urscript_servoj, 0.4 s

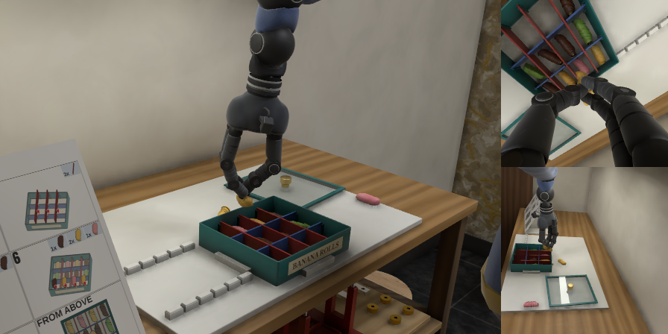R joints 100 30 -111 115 -67 -4 123, 692 -56 114, 10 8 -99, 63 77 13, 0, tips 0 -5 175, 15 3 177, -15 2 178. Torso joints 669. Base. Camera -30 718 533, 63 -69 -34, -72 -69 5
servoj([1.7486, 0.5165, -1.9306, 2.0008, -1.1680, -0.0678, 2.1462])
rq_move(255)
set_thumb([0.000, -0.005, 0.175])
set_index([0.015, 0.003, 0.177])
set_middle([-0.015, 0.002, 0.178])
set_torso([0.669])
set_base([0.000, 0.000, 0.0000])

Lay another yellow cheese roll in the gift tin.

servoj([1.7649, 0.5099, -1.9495, 2.1878, -1.1452, -0.0572, 1.7791])
rq_move(254)
set_thumb([0.000, 0.006, 0.170])
set_index([0.015, -0.005, 0.174])
set_middle([-0.015, -0.008, 0.173])
set_torso([0.668])
set_base([0.000, 0.000, -0.0001])
